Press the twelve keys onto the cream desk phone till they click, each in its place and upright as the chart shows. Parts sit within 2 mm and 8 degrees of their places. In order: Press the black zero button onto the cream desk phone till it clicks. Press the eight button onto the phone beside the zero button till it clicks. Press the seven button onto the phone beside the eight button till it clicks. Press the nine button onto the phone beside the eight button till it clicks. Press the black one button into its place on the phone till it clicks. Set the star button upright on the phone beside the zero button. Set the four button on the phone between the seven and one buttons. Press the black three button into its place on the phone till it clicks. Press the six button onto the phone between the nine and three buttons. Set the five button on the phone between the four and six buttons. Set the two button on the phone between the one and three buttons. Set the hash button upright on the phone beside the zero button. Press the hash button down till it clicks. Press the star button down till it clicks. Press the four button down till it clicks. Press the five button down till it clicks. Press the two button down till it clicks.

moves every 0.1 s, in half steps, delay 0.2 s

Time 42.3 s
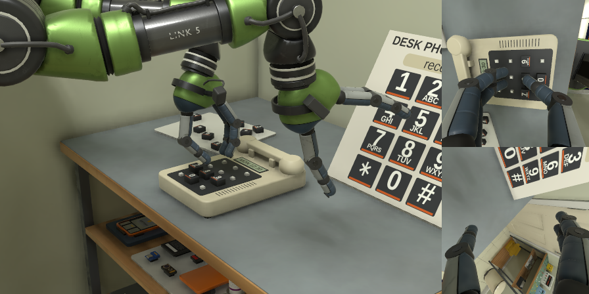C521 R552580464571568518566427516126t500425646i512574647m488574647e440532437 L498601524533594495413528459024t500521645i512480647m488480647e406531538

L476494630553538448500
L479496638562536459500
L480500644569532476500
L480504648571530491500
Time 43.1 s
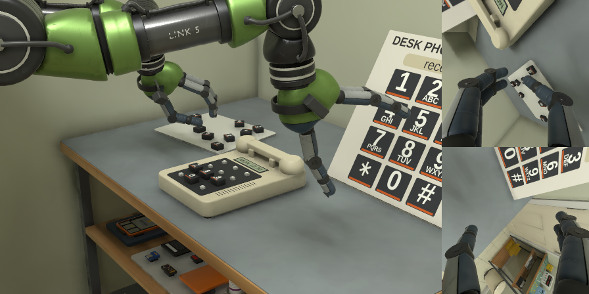C521 R552580464571568518566427516126t500425646i512574647m488574647e440532437 L491599573568570521428561532025t500522645i512480647m488480647e385531535

L489512643529536562500
L489516636516538567500
L491518626500538567500
L491520614489536564500
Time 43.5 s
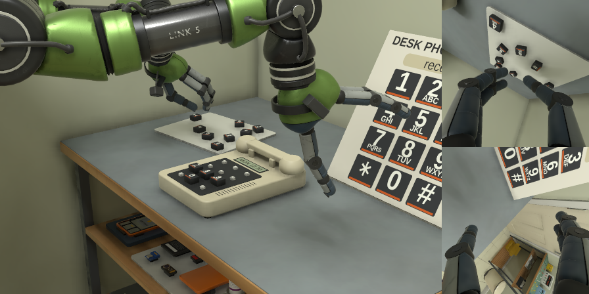C521 R552580464571568518566427516126t500425646i512574647m488574647e440532437 L488601596553581527424531557025t500522645i512480647m488480647e395532538

L493522599479532559500
L495524582472526551500
L496524560473518541500
L495524540478512529500
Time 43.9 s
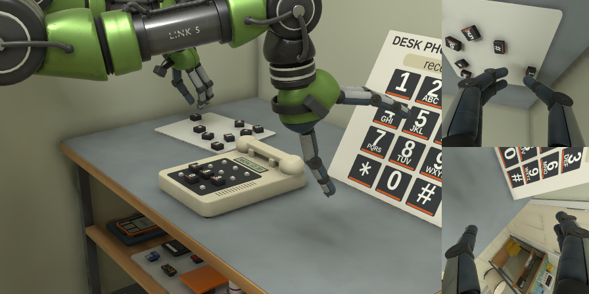C521 R552580465571568518566427516126t500425646i512574647m488574647e440532437 L486607618518598511434504575025t500522645i512480647m488480647e420527555

L497518518487506517500
L497512506
hold
hold
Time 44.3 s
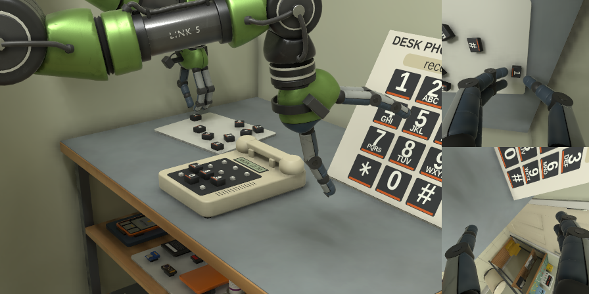C521 R552580465571568518566427516126t500425646i512574647m488574647e439532437 L485611625502600497439504579025t500522645i512480647m488480647e431521565

hold
hold
hold
L501508497504500502500
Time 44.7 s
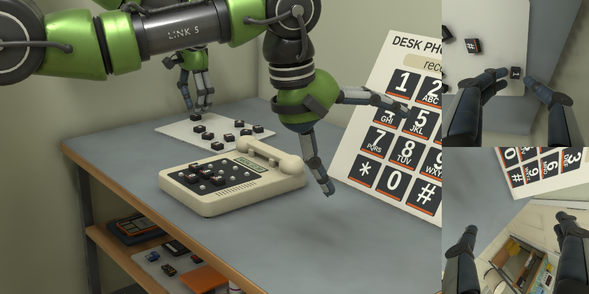C521 R551580464571568518566427516126t500425646i512574647m488574647e439532437 L485611625502600497439504579025t500522645i512480647m488480647e431520565

L500516496506500503500
L498520497
L496520498
L497516499
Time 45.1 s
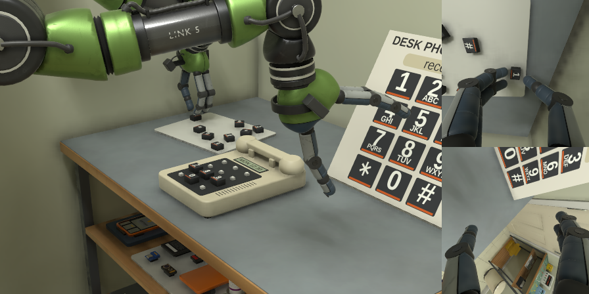C521 R552580465571568518566427516126t500425646i512574647m488574647e440532437 L485613625500600499439501579025t500522645i512480647m488480647e433520565

L499510498t500496500i500504500m500504500
L499504498t500495500i500505500m500505500
hold
Lt500495500i500505500m500505500
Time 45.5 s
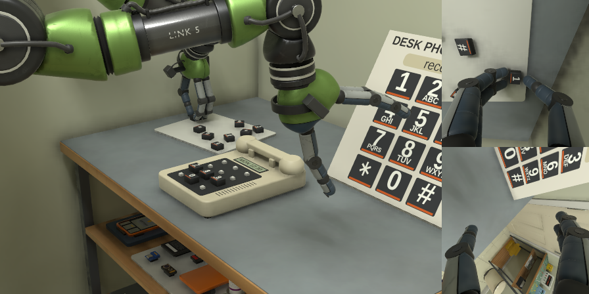C521 R551580465571568518566427516126t500425646i512574647m488574647e439532437 L485616625500600499439500579022t500520645i512481647m488481647e434519566

Lt500499500i500505500m500505500
Lt500497499i500502499m500502499
Lt500494497i500504498m500504498
Lt500490496i500505497m500505497
hold
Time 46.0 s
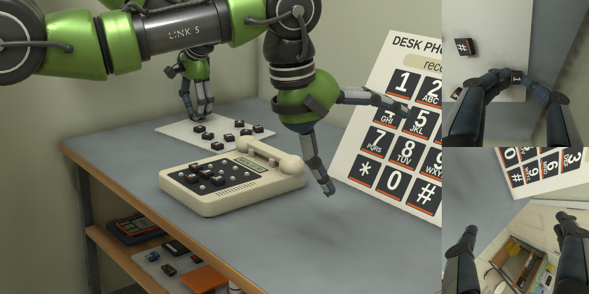C521 R551580465571568518566427516126t500425646i512574647m488574647e439532437 L485617625500600499439500579016t500517646i512485647m488484647e434519566

L498490501i500507498m500507498
L499482498502502499500
L500470488509504492500
L501462474518510483500
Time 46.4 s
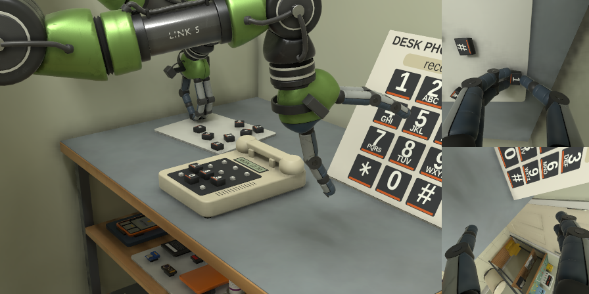C521 R552580465571568518566427516126t500425646i512574647m488574647e439532437 L485616625500600499439500579015t500516645i512484646m488484646e434519566

L500458453529520471500
L503458433538530462500
L506462411545542458500
L510466394546552457500
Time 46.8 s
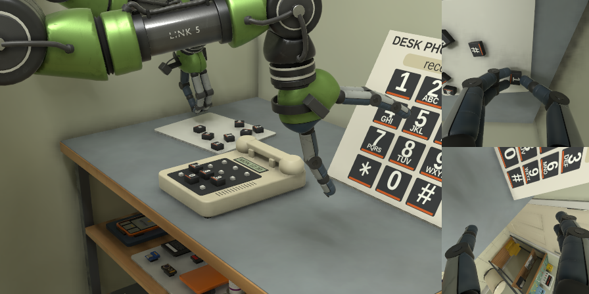C521 R552580465571568518566427516126t500425646i512574647m488574647e439532437 L486610620512599511445497584015t500516645i512484647m488484647e423526556

L514470378547562461500
L518474369544566467500
L522480360534570482500
L524484356524570497500
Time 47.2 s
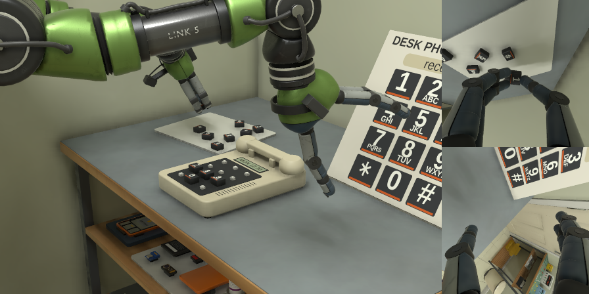C521 R551580464571568518566427516126t500425646i512574647m488574647e440532437 L489603599544584530476479595015t500516645i512485647m488484647e392532537

L526486355516572511500
L526488355511572519500
L525492358510572522500
L526496362511570526500
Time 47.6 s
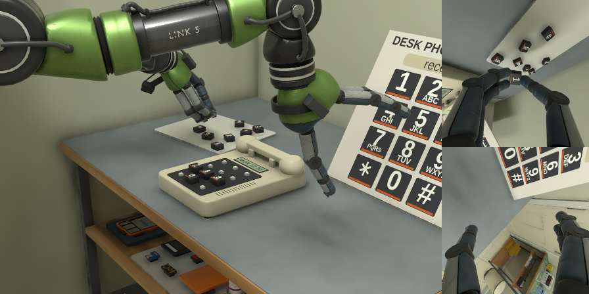C521 R552580465571568518566427516126t500425646i512574647m488574647e440532437 L495600573552583519518467593015t500516645i512485647m488484647e382531536

L525502372508568537500
L526504383504564551500
L524508398502556559500
L521510413500546560500
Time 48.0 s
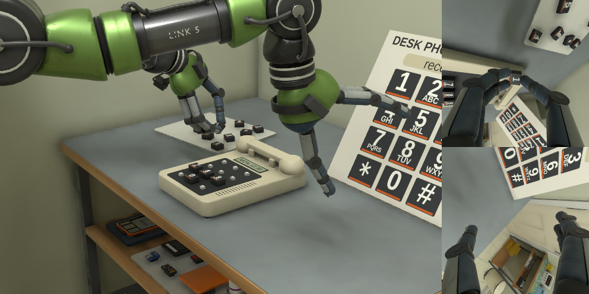C521 R551580464571568518566427516126t500425646i512574647m488574647e440532437 L499600550537593505560472575015t500516645i512485647m488484647e385531538

L515518435499534554500
L510520454498522543500
L504516475499512526500
L500510488t500493498i500507497m500507497
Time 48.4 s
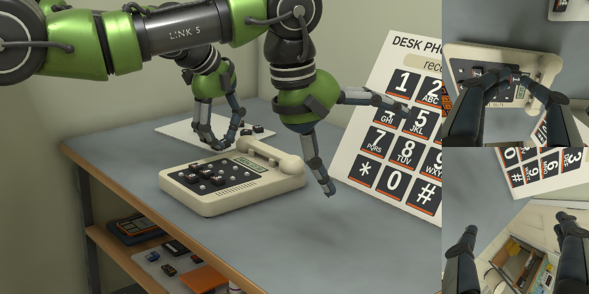C521 R552580464571568518566427516126t500425646i512574647m488574647e440532437 L502603538508600501580493560015t500516645i512485647m488484647e397532538

hold
hold
hold
hold
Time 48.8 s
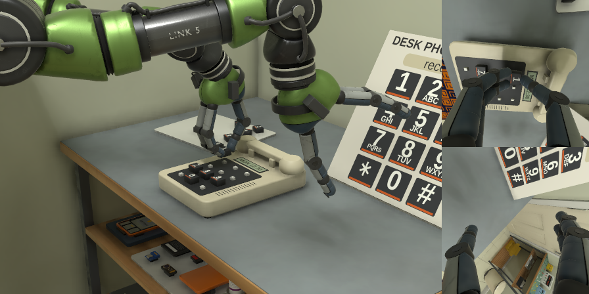C521 R551580464571568518566427516126t500425646i512574647m488574647e440532437 L502605536500600500582500557015t500517645i512485646m488485646e404531537

L500508500498498504500
L500514500497496506500
L498518501497496506500
L497518499
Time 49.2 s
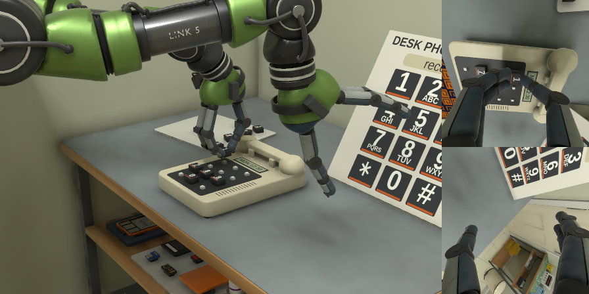C521 R552580464571568518566427516126t500425646i512574647m488574647e440532437 L503606536498600499582502558015t500517645i512485646m488485646e405531537

L497516499
L497514499
L498514501
L498514501
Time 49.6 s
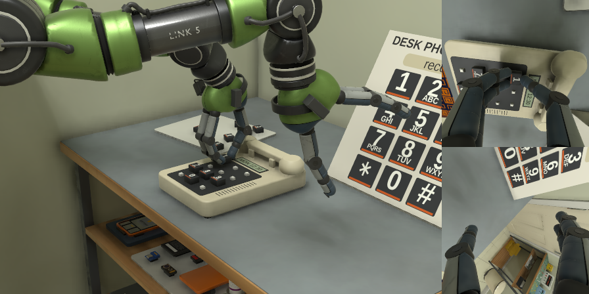C521 R552580464571568518566427516126t500425646i512574647m488574647e440532437 L503609536497600498581504558015t500516645i512485646m488485646e407531536

hold
hold
hold
L496506500t500497499i500504499m500504499
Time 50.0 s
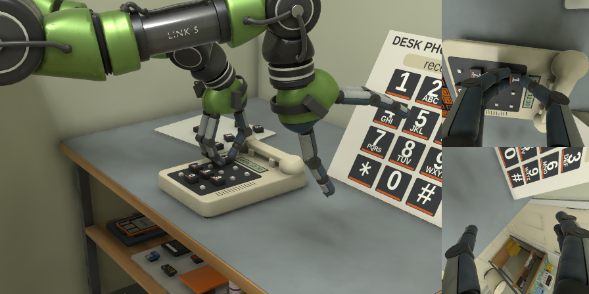C521 R551580464571568518566427516126t500425646i512574647m488574647e440532437 L503610536497600498581503558014t500515644i512484646m488484646e407531536

L496500500t500501500i500501500m500501500
L496496500t500502500i500499500m500499500
L496490500t500503500i500497500m500497500
L497482499
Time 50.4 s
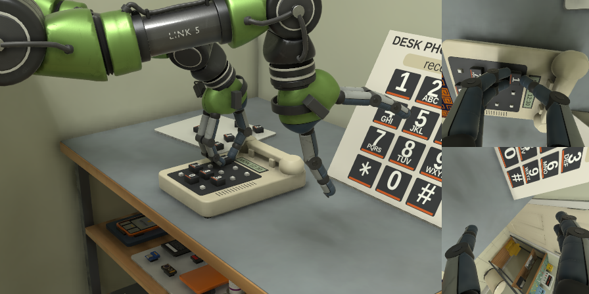C521 R552580464571568518566427516126t500425646i512574647m488574647e440532437 L503610536497600498581503558016t500517645i512484646m488483646e407531536

L497474502499500498500
L500464512499498487500t500502500
L501458530501492474500i500499500m500499500
L505460555501484458500t500502501
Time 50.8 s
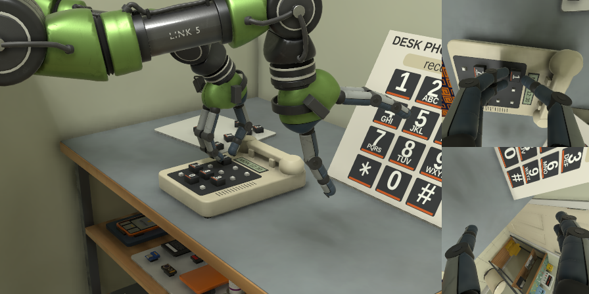C521 R552580464571568518566427516126t500425646i512574647m488574647e440532437 L503606537499600498581502559021t500519645i512481646m488481646e405531537

L511466577502478448500
L515478600505470449500t500501501
L520486613504466456500i500499500
L526498626503462470500
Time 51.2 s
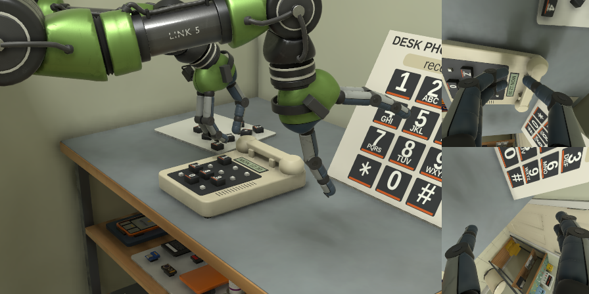C521 R551580464571568518566427516126t500425646i512574647m488574647e440532437 L505599549527596501570480568024t500521645i512480646m488480646e393532538

L530506633502462487500
L532514634496460509500
L532520630490462527500
L530528619485464541500
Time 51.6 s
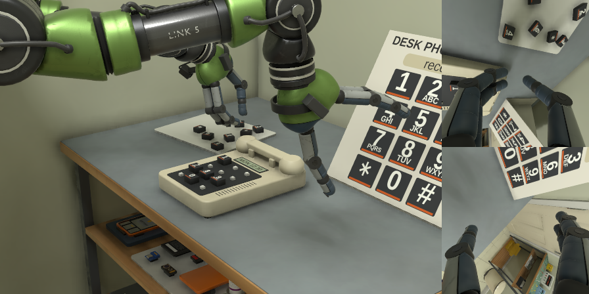C521 R552580464571568518566427516126t500425646i512574647m488574647e440532437 L510600572535593509551473582024t500521646i512480646m488480646e399532538

L527536605483470550500
L520542578482478548500
L514542555485486541500
L505530527490492527500
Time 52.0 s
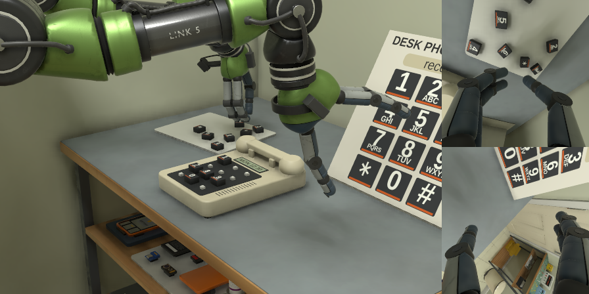C521 R552580465571568518566427516126t500425646i512574647m488574647e440532437 L515607592508600503538495592024t500521646i512480646m488480646e425527548

L500516512
hold
hold
hold
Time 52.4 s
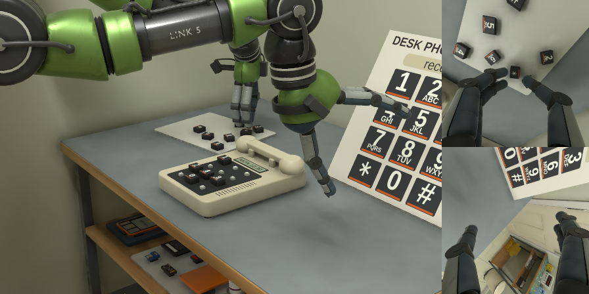C521 R552580465571568518566427516126t500425646i512574647m488574647e439532437 L515612595496600498535503594024t500521646i512480646m488480646e436522552

hold
hold
hold
L496508498498502497500
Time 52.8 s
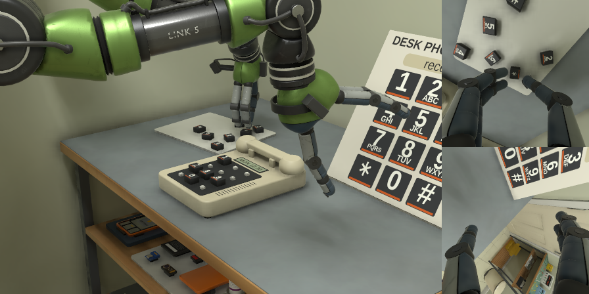C521 R552580464571568518566427516126t500425646i512574647m488574647e440532437 L515611595496600498535503594024t500521646i512480646m488480646e436521552

L495516496497502495500
L494522497497502495500
L497522499
L500516500
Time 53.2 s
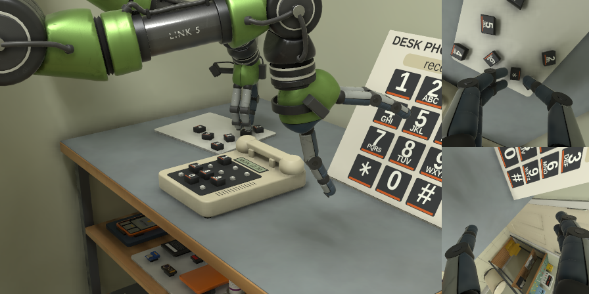C521 R551580464571568518566427516126t500425646i512574647m488574647e439532437 L515614595499600497536504593024t500521646i512480646m488480646e435522553

L500510500t500495500i500503501m500503501
Li500504501m500504501
L497502499t500495500i500504500m500504500
Lt500495500i500506500m500506500
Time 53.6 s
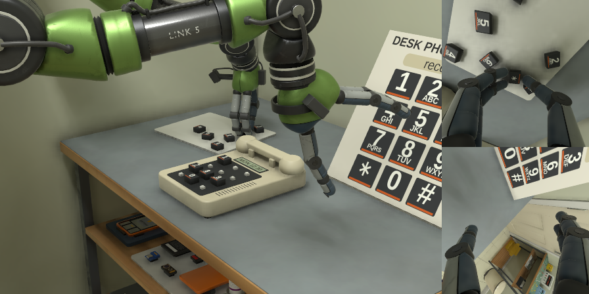C521 R552580465571568518566427516126t500425646i512574647m488574647e440532437 L515617595499600497536504593020t500518646i512481647m488482647e437521553

Lt500499500i500506500m500503500
Lt500497499i500503499m500503499
Lt500493497i500504498m500505498
Lt500490496i500506497m500507497
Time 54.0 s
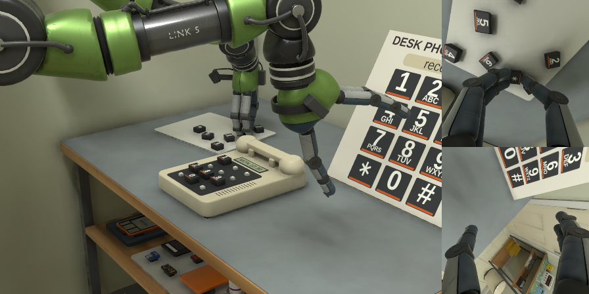C521 R551580464571568518566427516126t500425646i512574647m488574647e439532437 L515617595499600497536503593016t500517646i512484648m488484647e437521553

L497498499
L497490499i500507497
L498482497501498497500t500491497
L493468488506492490500
